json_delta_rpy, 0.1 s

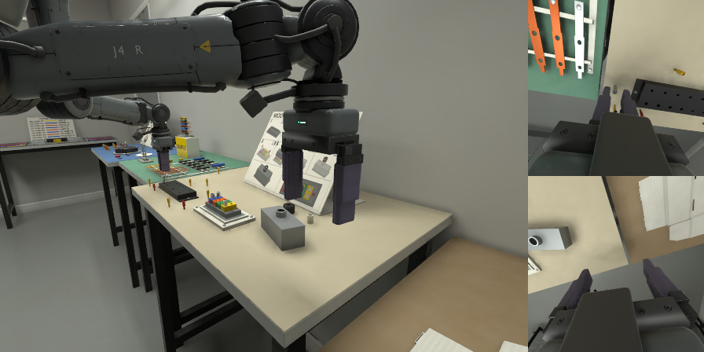R 268 -369 155, 0 0 -100, -14 -99 0, 94. L 310 442 61, 0 -1 -100, 0 -100 1, 22. Base. Camera 2 -600 280, 59 77 -25, 79 -61 -2

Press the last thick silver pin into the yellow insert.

{"left": {"position": {"x": 0.0, "y": 0.1, "z": -2.6}}}
